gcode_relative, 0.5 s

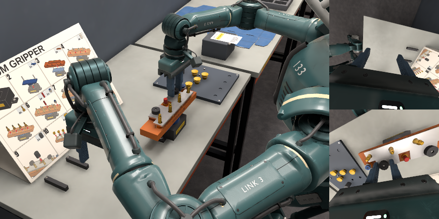R 467 -58 99, 0 0 -100, 14 99 0, 31. L 435 362 171, 1 1 -100, 100 -2 1, 76. Base. Camera 76 758 699, 37 -71 -60, -89 -46 0

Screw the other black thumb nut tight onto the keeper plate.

T1 G91 G1 X-0.3 Y0.2 Z0.5 A0.4 B0.2 C60.0 S30.7
